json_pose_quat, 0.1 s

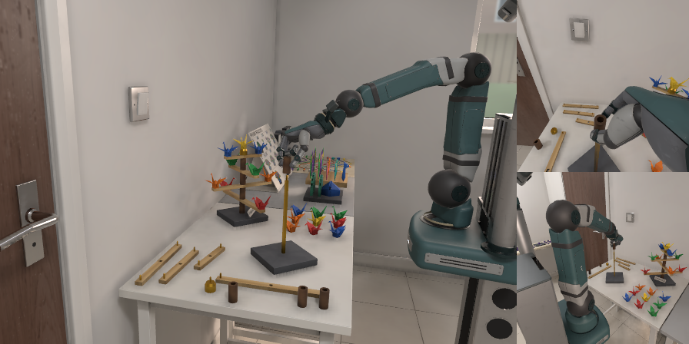R 488 261 286, 11 58 -81, 98 -18 0, 8, tips 15 30 124, 15 63 125, 7 44 66. Base. Camera 193 1266 506, 34 -91 -23, -93 -36 3
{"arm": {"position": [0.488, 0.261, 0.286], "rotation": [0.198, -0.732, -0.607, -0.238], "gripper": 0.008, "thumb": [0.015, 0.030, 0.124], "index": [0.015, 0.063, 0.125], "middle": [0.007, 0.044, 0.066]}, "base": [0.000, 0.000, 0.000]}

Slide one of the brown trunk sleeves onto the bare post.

{"arm": {"position": [0.487, 0.263, 0.276], "rotation": [0.198, -0.729, -0.610, -0.240], "gripper": 0.000, "thumb": [0.015, 0.034, 0.123], "index": [0.015, 0.059, 0.124]}}
